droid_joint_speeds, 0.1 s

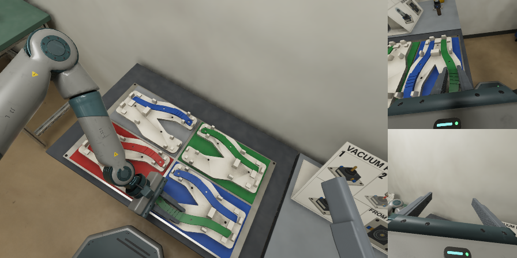R joints 69 60 8 138 -94 86 52, 457 -305 569, 87 50 -7, 47 -85 -24, 128. L joints 97 17 -133 132 -5 -27 -89, 388 -110 20, 4 -78 -63, -100 -5 0, 30. Torso joints 722. Base. Camera 290 -113 803, 46 14 -88, 49 -86 13

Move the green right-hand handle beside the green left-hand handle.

[0.00, 0.00, 0.00, 0.00, 0.00, 0.00, 0.00, 0.00, 0.22, 0.02, 0.04, 0.06, 0.12, 0.10, 0.07, 1.00, 0.000, 0.000, 0.000, 0.00]
